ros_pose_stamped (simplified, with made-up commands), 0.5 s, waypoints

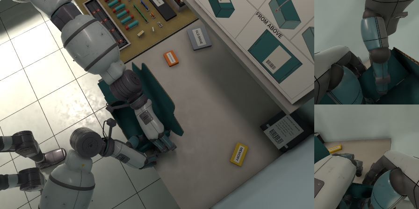R 732 -221 40, 61 29 -74, 26 -95 -16, 30, tips 22 33 153, 30 83 154, 6 84 154. L 782 -221 38, 29 -36 -89, -15 90 -41, 49, tips 21 -24 153, 30 -93 154, 6 -93 154. Base. Camera 753 -397 934, 6 33 -94, 94 -34 -6
right_pose: {position: {x: 0.7321, y: -0.2208, z: 0.0403}, orientation: {x: -0.927, y: -0.096, z: -0.341, w: 0.122}}
right_gripper: {position: 0.0302}
right_thumb: {thumb_x: 0.0215, thumb_y: 0.0329, thumb_z: 0.1533}
right_index: {index_x: 0.0302, index_y: 0.0833, index_z: 0.1541}
right_middle: {middle_x: 0.0055, middle_y: 0.0836, middle_z: 0.1541}
left_pose: {position: {x: 0.7818, y: -0.2205, z: 0.0378}, orientation: {x: -0.102, y: 0.966, z: -0.198, w: 0.129}}
left_gripper: {position: 0.0491}
left_thumb: {thumb_x: 0.0209, thumb_y: -0.0236, thumb_z: 0.1529}
left_index: {index_x: 0.0296, index_y: -0.0929, index_z: 0.1545}
left_middle: {middle_x: 0.0059, middle_y: -0.0933, middle_z: 0.1542}
base: {forward: 0.0000, left: 0.0000, turn_left: 0.000}

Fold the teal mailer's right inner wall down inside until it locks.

right_pose: {position: {x: 0.7272, y: -0.2195, z: 0.0487}, orientation: {x: -0.953, y: -0.107, z: -0.270, w: 0.085}}
right_gripper: {position: 0.0301}
right_thumb: {thumb_x: 0.0217, thumb_y: 0.0330, thumb_z: 0.1534}
right_index: {index_x: 0.0301, index_y: 0.0833, index_z: 0.1541}
right_middle: {middle_x: 0.0055, middle_y: 0.0835, middle_z: 0.1542}
left_pose: {position: {x: 0.7819, y: -0.2205, z: 0.0338}, orientation: {x: -0.102, y: 0.966, z: -0.200, w: 0.128}}
left_gripper: {position: 0.0550}
left_thumb: {thumb_x: 0.0239, thumb_y: -0.0174, thumb_z: 0.1537}
left_index: {index_x: 0.0295, index_y: -0.0931, index_z: 0.1545}
left_middle: {middle_x: 0.0051, middle_y: -0.0933, middle_z: 0.1547}
base: {forward: 0.0000, left: -0.0001, turn_left: 0.000}
